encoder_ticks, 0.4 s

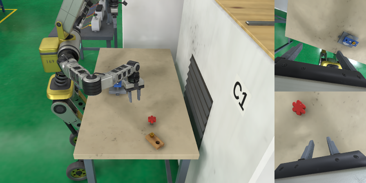R joints 105 65 -108 111 -93 88 -60, 414 -328 960, 4 -14 -99, -97 -25 0, 42. L joints 143 54 -107 104 -54 108 -128, 349 250 1206, 0 0 -100, 0 -100 0, 110. Torso joints 410. Base. Camera 244 -1372 1820, 14 78 -60, 99 -16 2
3245,2793,820,3314,989,3052,1369,42,3674,2663,834,3233,1438,3281,588,110,410,0,0,2048

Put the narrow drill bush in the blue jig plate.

3222,2857,843,3114,1019,3036,1109,42,3674,2662,835,3232,1439,3282,588,110,410,0,0,2048
